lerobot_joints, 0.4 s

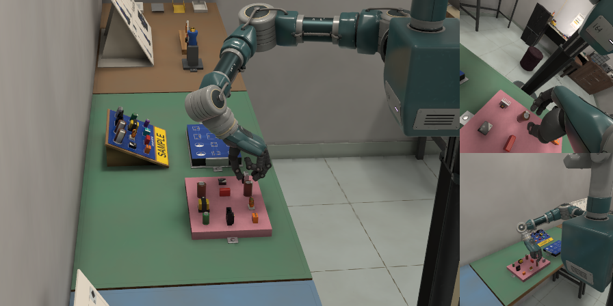R joints 87 21 -105 88 -60 94 59, 422 -25 83, 0 -2 -100, -100 -10 0, 21, tips 15 29 124, 24 64 125, 6 65 125, -10 40 65, -21 39 60. Torso joints 684. Base. Camera 575 1558 954, -6 -89 -46, -100 6 3
{"j1.pos": 87.5, "j2.pos": 21.4, "j3.pos": -104.5, "j4.pos": 88.0, "j5.pos": -60.4, "j6.pos": 94.3, "j7.pos": 58.6, "grip.pos": 22, "thumb_x.pos": 15.3, "thumb_y.pos": 28.6, "thumb_z.pos": 124.1, "index_x.pos": 24.0, "index_y.pos": 64.3, "index_z.pos": 124.8, "middle_x.pos": 6.1, "middle_y.pos": 64.6, "middle_z.pos": 124.8, "ring_x.pos": -9.5, "ring_y.pos": 40.3, "ring_z.pos": 65.5, "little_x.pos": -21.3, "little_y.pos": 39.4, "little_z.pos": 59.7, "t1.pos": 683.9, "forward.pos": 0.0, "left.pos": 0.0, "turn_left.pos": 0.0}

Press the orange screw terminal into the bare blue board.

{"j1.pos": 84.9, "j2.pos": 7.5, "j3.pos": -103.9, "j4.pos": 78.4, "j5.pos": -58.9, "j6.pos": 91.4, "j7.pos": 63.6, "grip.pos": 22, "thumb_x.pos": 15.4, "thumb_y.pos": 28.4, "thumb_z.pos": 124.1, "index_x.pos": 23.7, "index_y.pos": 63.7, "index_z.pos": 124.8, "middle_x.pos": 6.1, "middle_y.pos": 64.6, "middle_z.pos": 124.8, "ring_x.pos": -9.6, "ring_y.pos": 40.2, "ring_z.pos": 65.0, "little_x.pos": -21.2, "little_y.pos": 39.5, "little_z.pos": 59.8, "t1.pos": 682.6, "forward.pos": -0.1, "left.pos": 0.1, "turn_left.pos": 0.0}
